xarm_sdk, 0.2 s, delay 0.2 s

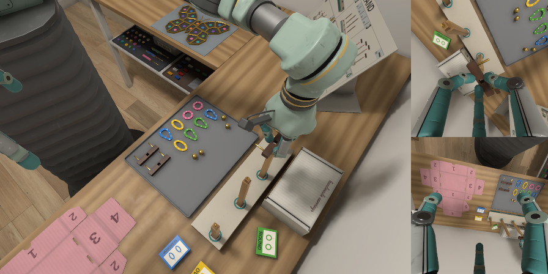R 453 22 435, 0 0 -100, 0 100 0, 142, tips 0 -82 147, 71 41 147, -71 41 147. L 583 446 220, 0 -1 -100, -95 -32 0, 18, tips 0 18 147, 13 -9 146, -14 -9 146. Base. Camera 742 191 690, -46 23 -86, 50 87 -3
right.set_servo_cartesian([453.2, 22.2, 435.3, -179.9, -0.1, -180.0])
right.set_gripper_position(850)
right.move_thumb(0.0, -81.8, 146.7)
right.move_index(70.7, 40.8, 146.7)
right.move_middle(-70.7, 40.8, 146.7)
left.set_servo_cartesian([582.9, 445.8, 220.1, 179.7, -0.3, -71.1])
left.set_gripper_position(106)
left.move_thumb(0.0, 17.8, 146.9)
left.move_index(13.5, -9.3, 146.1)
left.move_middle(-13.6, -9.3, 145.8)
base.move(0.0, 0.0, 0.0)

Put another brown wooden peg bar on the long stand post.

right.set_servo_cartesian([452.4, 22.6, 435.7, -179.9, -0.1, -180.0])
left.set_servo_cartesian([585.4, 447.9, 220.2, 180.2, 0.1, -70.5])
left.set_gripper_position(19)
left.move_thumb(0.0, 7.0, 141.8)
left.move_index(11.4, -2.5, 144.1)
left.move_middle(-10.7, -1.5, 142.9)
base.move(0.1, -0.1, 0.0)
